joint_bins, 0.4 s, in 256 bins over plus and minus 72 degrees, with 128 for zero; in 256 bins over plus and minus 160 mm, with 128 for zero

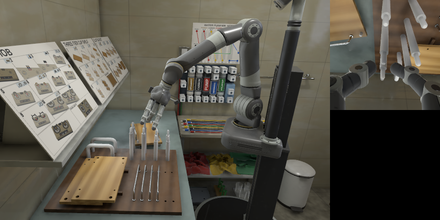R joints -46 4 -15 120 -14 36 -86, 526 258 226, 40 16 -90, -37 93 0, 22, tips 0 -26 175, 30 121 161, 0 19 177, -30 124 158. Torso joints 693. Camera 68 1226 647, 34 -88 -33, -93 -37 3

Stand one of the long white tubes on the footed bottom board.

129 131 128 128 131 124 127 39 128 130 128 128 129 128 128 131 129 128 128 128 128
